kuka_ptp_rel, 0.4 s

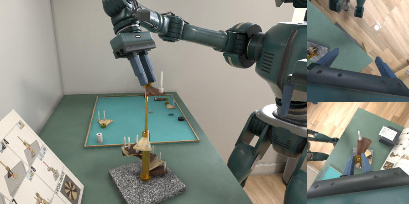R joints 103 26 -86 48 -58 97 -73, 587 -150 338, -9 49 -86, 98 20 1, 21. L joints 97 47 -74 117 -76 107 -107, 379 173 292, 0 0 -100, 0 100 0, 110. Torso joints 362. Base. Camera 936 307 504, -59 -72 -37, -78 62 2

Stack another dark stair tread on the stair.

R: PTP_REL {A1 -0.87, A2 0.78, A3 -0.11, A4 0.53, A5 -0.14, A6 -0.48, A7 -0.06}
R: GRIP(0.0)
